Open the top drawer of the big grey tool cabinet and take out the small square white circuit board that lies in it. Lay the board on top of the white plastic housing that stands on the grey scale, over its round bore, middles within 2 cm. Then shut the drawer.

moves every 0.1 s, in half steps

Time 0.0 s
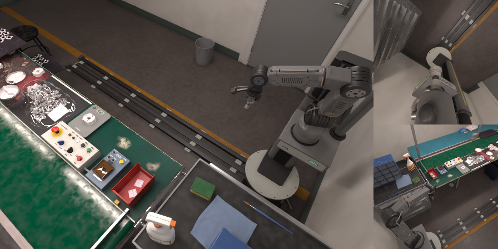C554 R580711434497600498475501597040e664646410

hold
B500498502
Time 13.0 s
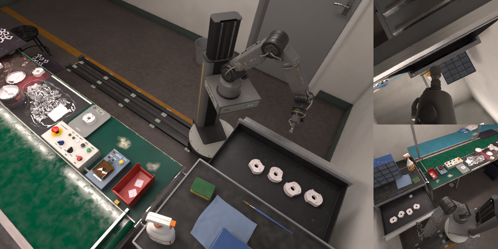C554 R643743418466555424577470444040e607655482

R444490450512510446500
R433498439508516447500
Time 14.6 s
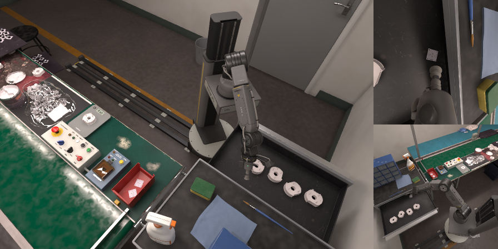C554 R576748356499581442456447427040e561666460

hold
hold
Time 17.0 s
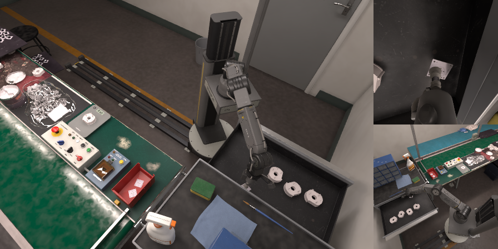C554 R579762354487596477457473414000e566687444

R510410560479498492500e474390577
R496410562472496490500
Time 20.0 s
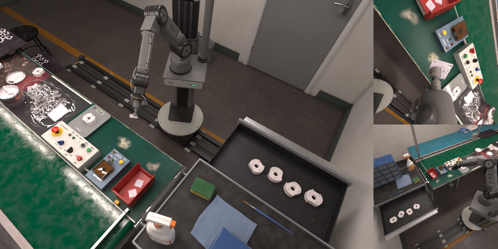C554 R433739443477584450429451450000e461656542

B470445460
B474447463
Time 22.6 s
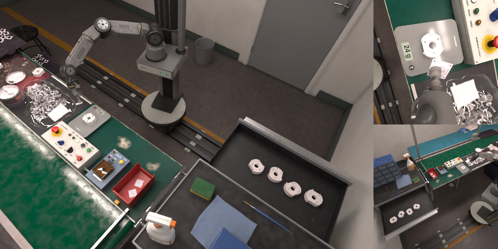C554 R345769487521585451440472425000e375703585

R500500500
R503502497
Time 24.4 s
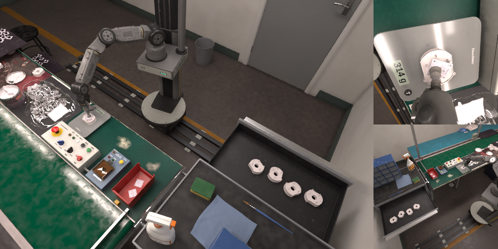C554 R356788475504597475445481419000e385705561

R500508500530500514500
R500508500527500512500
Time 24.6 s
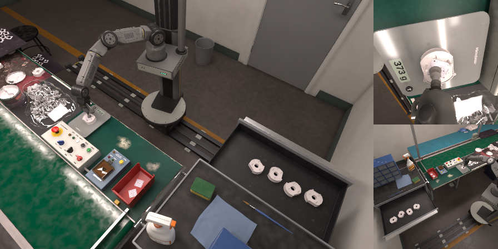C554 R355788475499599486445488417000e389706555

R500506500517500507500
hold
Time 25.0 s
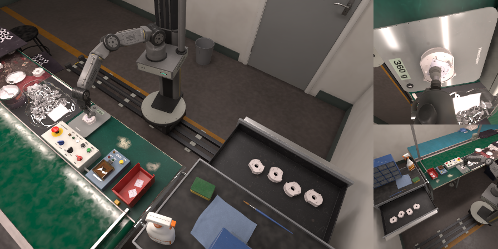C554 R355789475496600493446492416000e391707552

hold
hold
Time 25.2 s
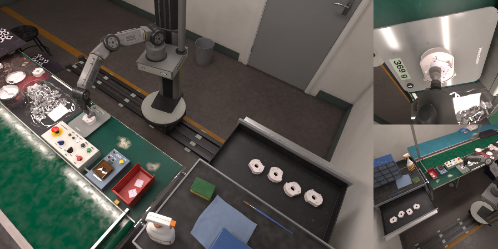C554 R355789475496600494446493416000e392708552

hold
hold
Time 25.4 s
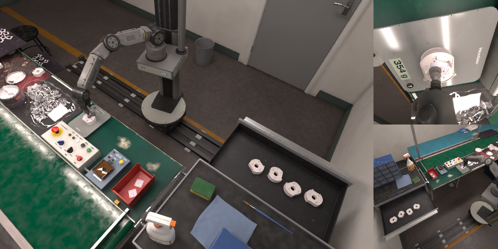C554 R355789475496600494446493416000e392708552

hold
hold
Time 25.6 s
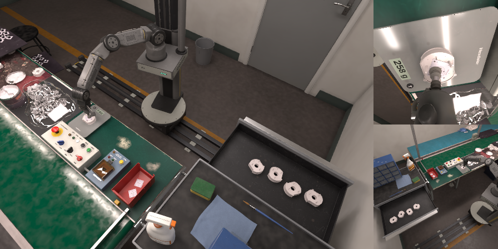C554 R355789475496600494446493416040e392708552

hold
hold
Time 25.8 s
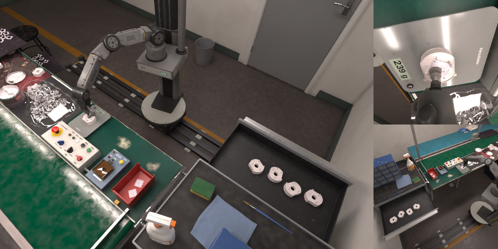C554 R355789475496600494446493416040e392708552

R500500500
R501496502
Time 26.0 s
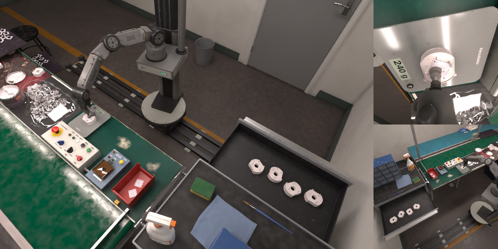C554 R355789475496600494446493416040e392708552

R503478503498498501500
R504456505499492503500
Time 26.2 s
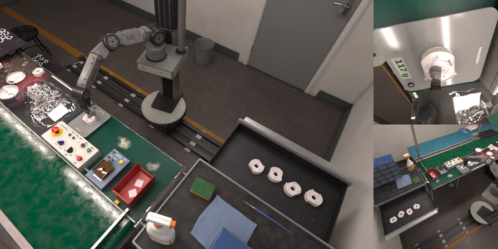C554 R356787475496600494446492416040e391706553

R508436512501480508500e500444525
R514426517500468515500e503428535
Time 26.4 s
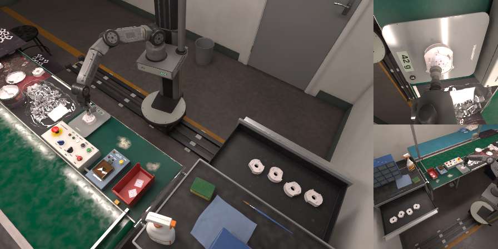C554 R357780476493600493452491412040e391700555

R515424522500458519500e506422540
R518430524500452519500
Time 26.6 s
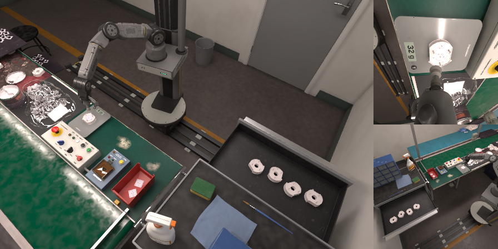C554 R358772479487599491468488406040e392691560

R518438524500450519500
R518446524498450521500
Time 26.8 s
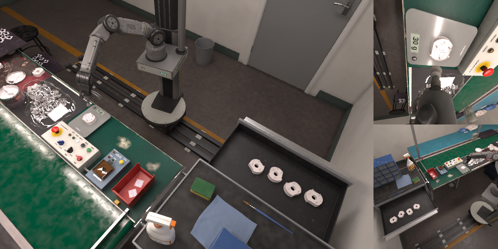C554 R360766481483598489482486403040e394683564

R518450524498450521500
R518452524500450521500
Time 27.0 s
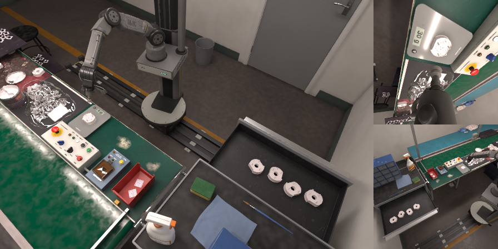C554 R362759484476596483508484402040e396676569

R517454522500450521500e514454546
R517458522500450521500
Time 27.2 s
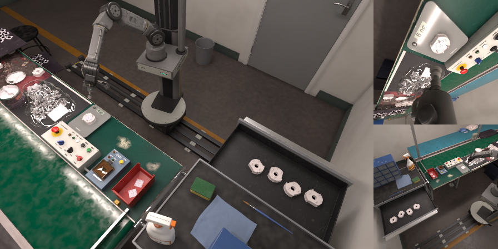C554 R364754486472593478528486405040e398671574

R516460524500450521500
R518458524498450521500
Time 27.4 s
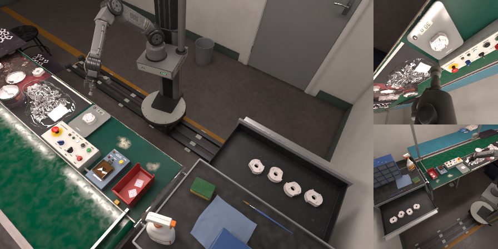C554 R366749489469591472547489412040e400666579

R518460524498452520500
R515462522500454519500
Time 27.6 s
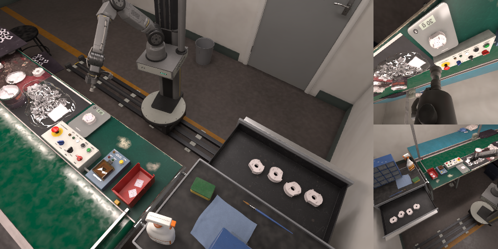C554 R368745492468588466563493423040e403661584

R514468519501460516500e509480543
R511474515500468513500
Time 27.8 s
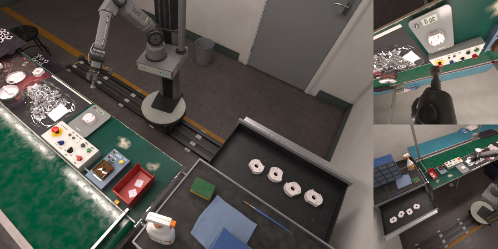C554 R370741494468586461575498434040e404659589

R505486509500482506500
hold
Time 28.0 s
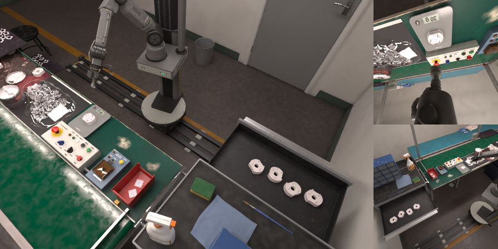C554 R371739495468585458580500440040e405658592

R500502500500500500500
hold
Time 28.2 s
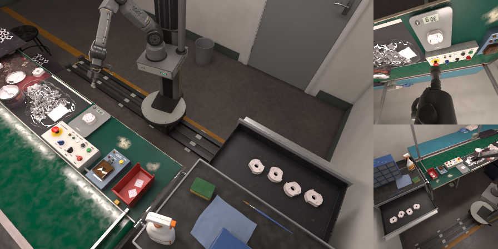C554 R371739495468585458580500440040e405658592

R500500500
hold
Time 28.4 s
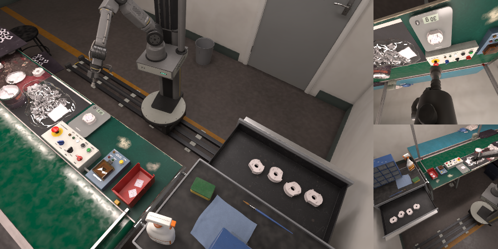C554 R371739495468585458580500440040e405658592

B500503504
B502507511
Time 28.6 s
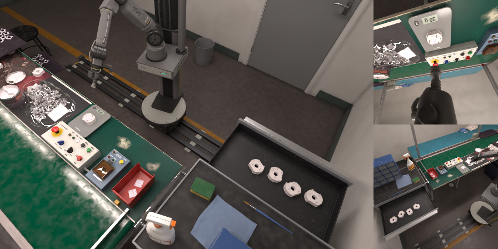C554 R372739494469585457581500441040e405658592

B504510520
B504515528
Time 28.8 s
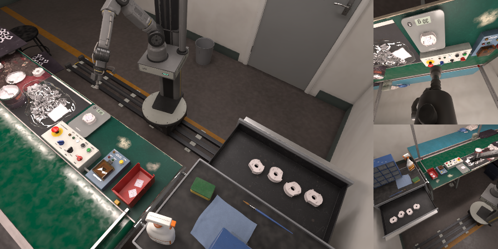C554 R379739489470585457583500444040e408658588

B506519535
B508523542
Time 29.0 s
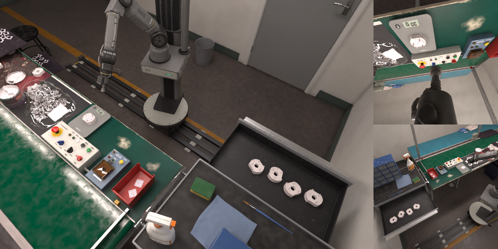C554 R390739482473585455586500448040e413658583

B510527549
B513531555
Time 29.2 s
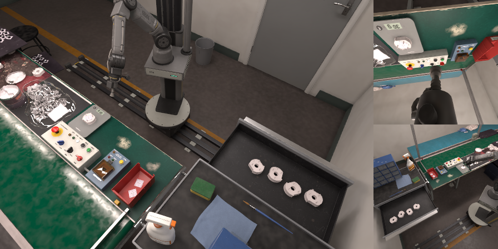C554 R406739472476585453589500455040e420658576

B516535561
B520537566
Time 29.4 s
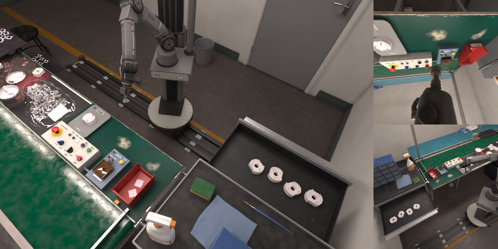C554 R427739461481585451593500464040e430658566

B523539570
B526540574
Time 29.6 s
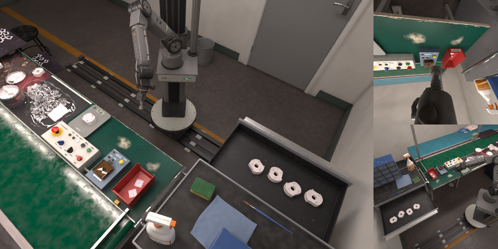C554 R451739450487585449597500475040e443658556

B531541577
B534540579
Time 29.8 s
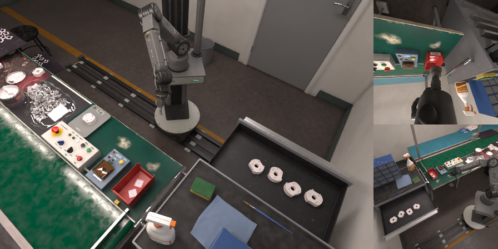C554 R479739440493585448599500487040e457658544

B537540581
B540537582
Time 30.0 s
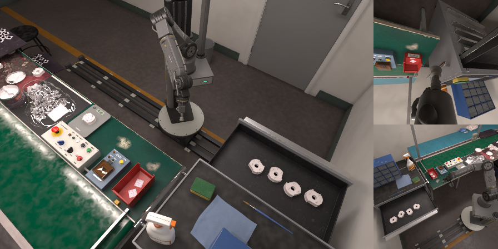C554 R508739432499585447600500499040e473658533

B543534581
B543532580
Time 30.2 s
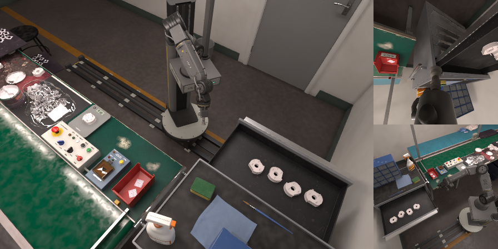C554 R536739426506585448599500512040e490658522

B544528579
B544523576
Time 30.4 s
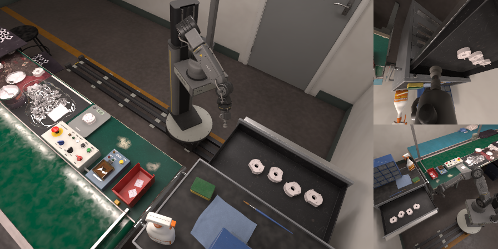C554 R563739423512585449597500524040e506658513

B542520573
B540516568
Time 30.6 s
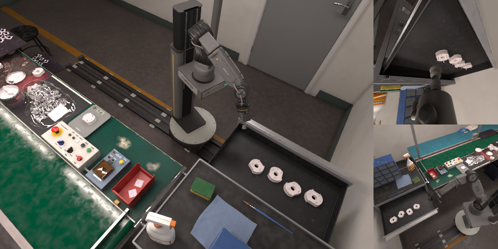C554 R588739422518585450594500534040e521658505

B537512564
B534510558
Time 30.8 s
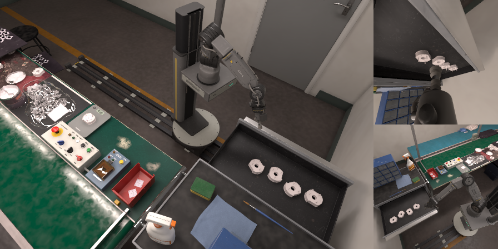C554 R603739422521585452591500541040e534658499

B530507552
B526504546
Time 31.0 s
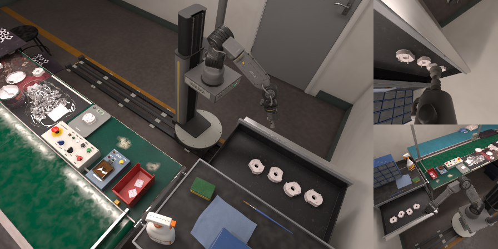C554 R620739424525585454587500549040e545658495

B522503539
B518502532
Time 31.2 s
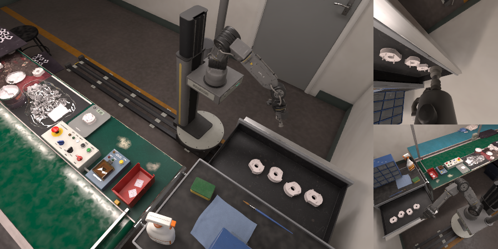C554 R634739427529585456584500555040e553658492

B513501524
B508501516
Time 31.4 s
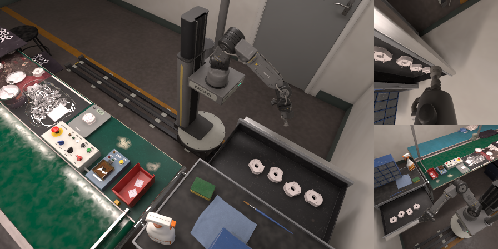C554 R640739428530585457582500558040e558658490

B504500508
hold
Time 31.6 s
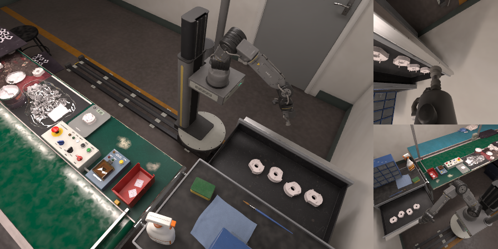C554 R642739429531585457581500558040e559658490

hold
hold
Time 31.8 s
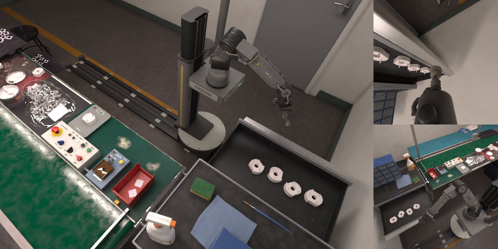C554 R641739429531585457581500558040e559658490

hold
R500502500498502501500
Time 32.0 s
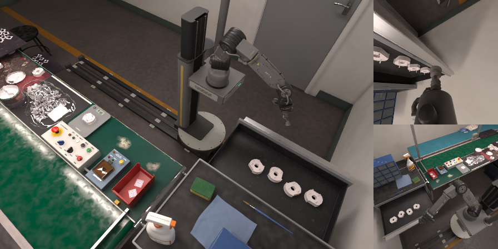C554 R641739428531585457581500558040e559658490

R499504509490508507500
R497508516481514514500
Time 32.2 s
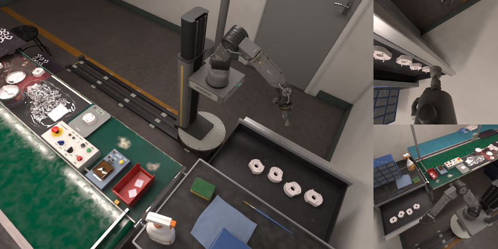C554 R641740430526584452583506555040e562656492

R496512520472522519500
R492518521467526523500
